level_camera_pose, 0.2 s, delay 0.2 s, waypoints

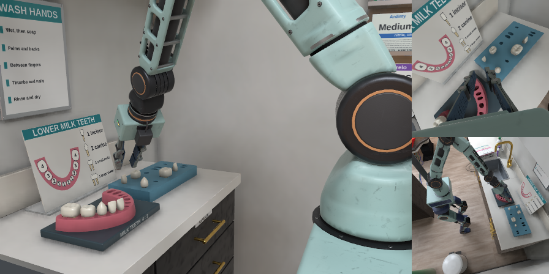R -203 249 892, -34 75 56, 86 2 50, 28. Base. Camera 1232, 0 21 98, 100 1 0
R449562473466575556586502550028 B500500500

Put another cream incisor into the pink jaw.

R462562496493576565600501509028
